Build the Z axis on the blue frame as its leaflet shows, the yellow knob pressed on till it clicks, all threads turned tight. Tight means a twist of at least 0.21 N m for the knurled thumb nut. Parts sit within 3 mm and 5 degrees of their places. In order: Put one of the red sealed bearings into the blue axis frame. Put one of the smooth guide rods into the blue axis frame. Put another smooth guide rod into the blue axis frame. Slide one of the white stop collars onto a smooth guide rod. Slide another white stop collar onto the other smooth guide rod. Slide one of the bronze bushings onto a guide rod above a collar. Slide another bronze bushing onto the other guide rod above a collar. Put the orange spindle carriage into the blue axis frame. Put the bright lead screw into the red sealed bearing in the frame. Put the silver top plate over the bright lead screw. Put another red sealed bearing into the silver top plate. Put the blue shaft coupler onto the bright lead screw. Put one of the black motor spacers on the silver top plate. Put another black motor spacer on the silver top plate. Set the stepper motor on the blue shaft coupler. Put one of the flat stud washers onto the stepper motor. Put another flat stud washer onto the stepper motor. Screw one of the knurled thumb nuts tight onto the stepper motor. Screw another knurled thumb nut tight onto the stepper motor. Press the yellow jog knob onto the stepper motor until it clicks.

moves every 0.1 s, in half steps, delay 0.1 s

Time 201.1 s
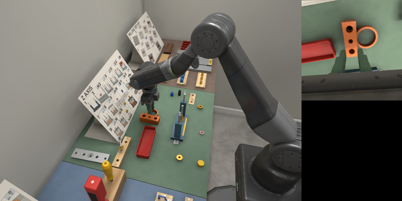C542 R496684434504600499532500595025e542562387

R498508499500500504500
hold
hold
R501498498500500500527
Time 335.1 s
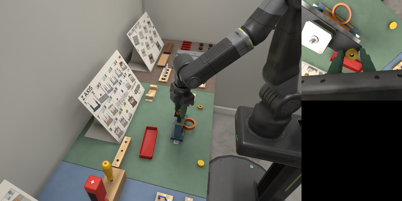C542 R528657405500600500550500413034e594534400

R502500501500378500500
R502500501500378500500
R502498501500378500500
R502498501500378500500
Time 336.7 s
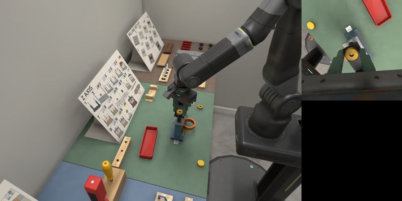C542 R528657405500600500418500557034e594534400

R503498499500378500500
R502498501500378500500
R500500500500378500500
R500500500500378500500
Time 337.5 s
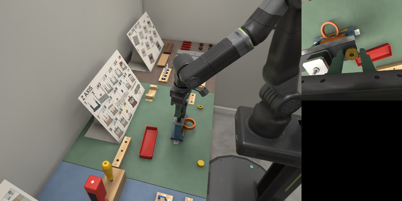C542 R528657405500600500463500407034e594534400

R502498501500474500500
hold
hold
R502500501500500500465
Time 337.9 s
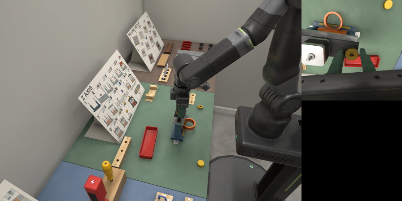C542 R528657405500600500495500400034e594534400

hold
hold
hold
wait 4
R500500500499550502500
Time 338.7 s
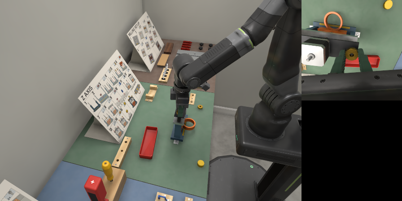C542 R528657405500600500495500400026e594534400

R500500500499600502500
R500500500500620500500
R502500501500622500500
R502500501499622502500
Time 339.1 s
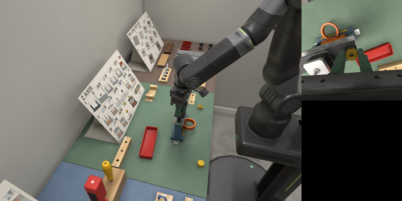C542 R528657405500600500441500419026e594534400

R502500501499622502500
R502500501499622502500
R502500501500622500500
R502500501500622500500
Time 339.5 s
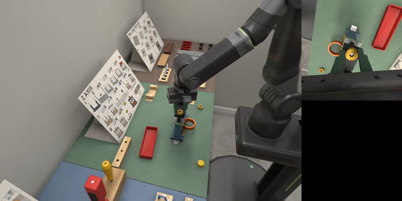C542 R528657405500600500400500495026e594534400

R502500501500622500500
R502500501500622500500
R502500501499624502500
R502500501499624502500
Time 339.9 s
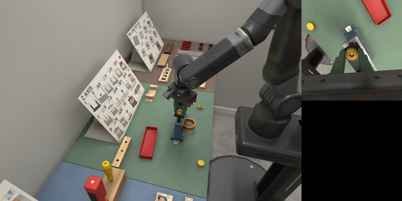C542 R528658405500600500434500575026e594534400

R502500501500622500500
R502500501500622500500
R502500501500622500500
R502500501500622500500
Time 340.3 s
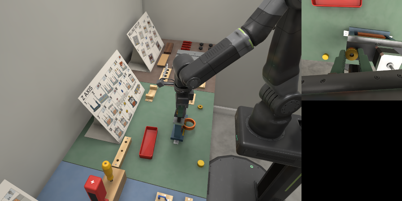C542 R528658405500600500518500598026e594534400

R502500501500622500500
R502500501500622500500
R502500501500622500500
R502500501500622500500
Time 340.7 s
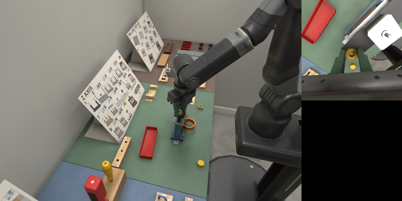C542 R528658405500600500588500547026e594534400

R502500501500622500500
R502500501499622502500
R502500501499624502500
R502500501500624500500
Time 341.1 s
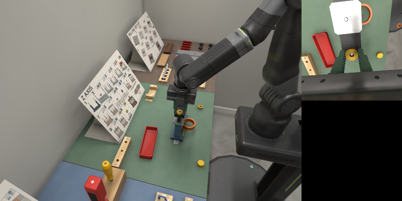C542 R528658405500600500592500461026e594534400

R502500501500614500500
R502500501500572500500
hold
R500500500500504500500
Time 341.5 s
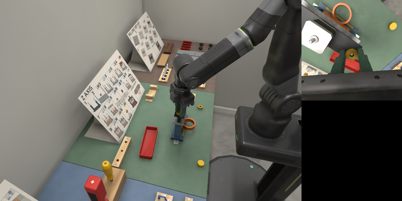C542 R528658405500600500540500408026e594534400

hold
R500500500500500500510
R502500501500500500509
hold
hold
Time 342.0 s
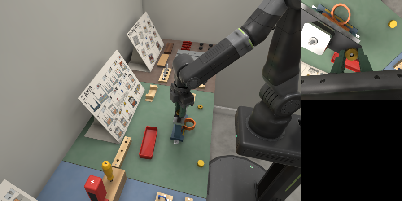C542 R528658405500600500538500407034e594534400

hold
hold
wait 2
R500498500500450500500
R500498500500400500500
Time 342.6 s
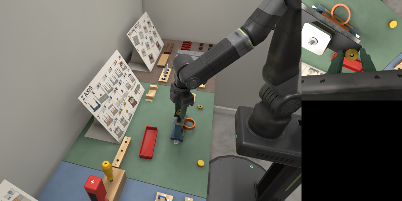C542 R528658405500600500541500409035e594534400

R502498501500380500500
R502500501500378500500
R502500501500378500500
R502500501500378500500
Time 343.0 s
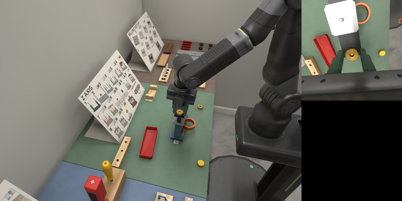C542 R528658405500600500596500473035e594534400

R502498501500378500500
R502498501500378500500
R502498501500378500500
R502500501500378500500
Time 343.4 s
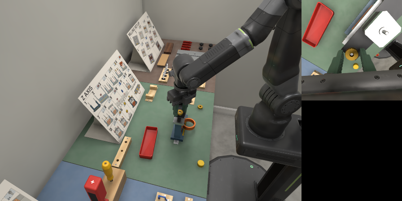C542 R528658405500600500581500559035e594534400

R502500501500378500500
R502500501500378500500
R502498501500378500500
R503498499500378500500
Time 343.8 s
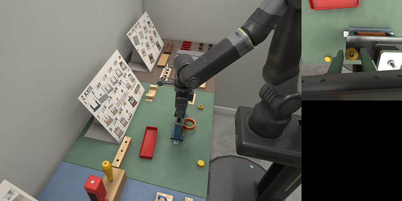C542 R528658405500600500505500600035e594534400

R501500498500378500500
R500500500500378500500
R502500501502378501500
R502498501502378501500
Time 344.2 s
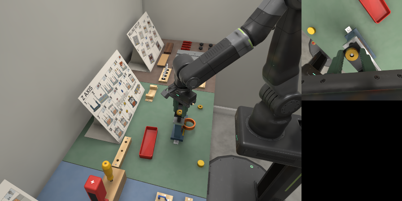C542 R528658405500600500425500566035e594534400

R502498501500376500500
R502498501500378500500
R502500501500378500500
R502500501500378500500
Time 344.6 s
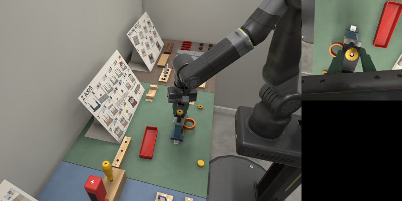C542 R528658405500600500402500482035e594534400

R500500500500378500500
R500498500500378500500
R502498501500378500500
R502498501499386502500
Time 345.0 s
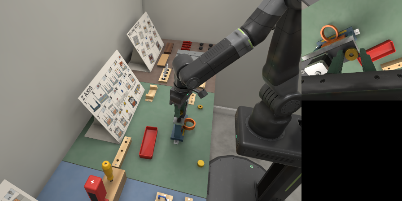C542 R528658405500600500453500412035e593534400

R502500501499428502500
R502500501500472500500
hold
hold
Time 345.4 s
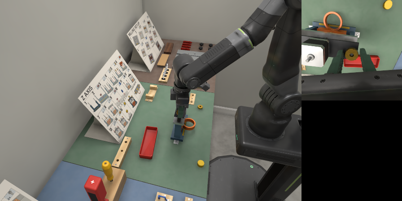C542 R528658405500600500495500400035e594534400

R502498501500502500465
hold
hold
hold
hold
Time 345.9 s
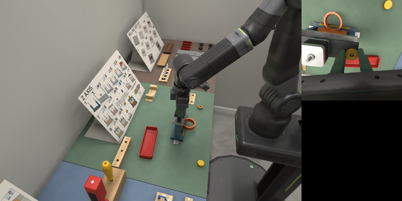C542 R528658405500600500494500400026e594534400

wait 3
R500500500500550500500
R500500500500600500500
R500500500500620500500
R500500500500620500500
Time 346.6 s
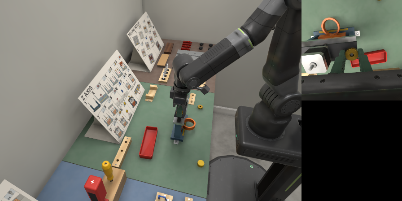C542 R528658405500600500460500408026e593534400

R500500500502622501500
R502500501502622501500
R502500501500622500500
R502500501500622500500
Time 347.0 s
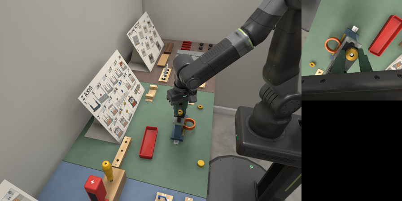C542 R528658405500600500404500473026e594534400

R502500501500622500500
R502500501500622500500
R502500501499624502500
R502500501499624502500
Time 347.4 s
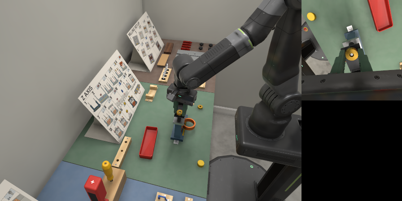C542 R528658405500600500419500559026e593534400

R502500501500622500500
R502500501500622500500
R502500501500622500500
R502500501500622500500
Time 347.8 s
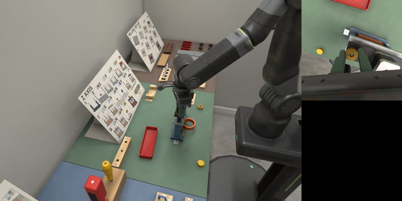C542 R528658405500600500496500600026e594534400

R502500501500622500500
R502500501500622500500
R503500499500622500500
R503500499500622500500
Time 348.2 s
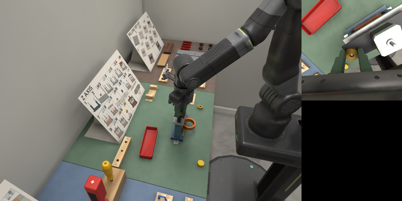C542 R528658405500600500575500566026e593534400

R503500499500622500500
R503500499500624500500
R502500501499624502500
R500500500499622502500
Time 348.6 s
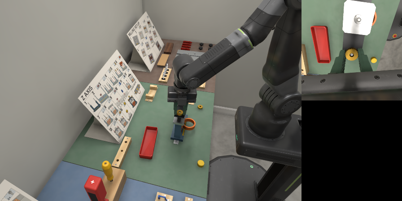C542 R528658405500600500598500482026e593534400

R500500500500622500500
R500500500500614500500
R500500500500572500500
R500500500500528500500
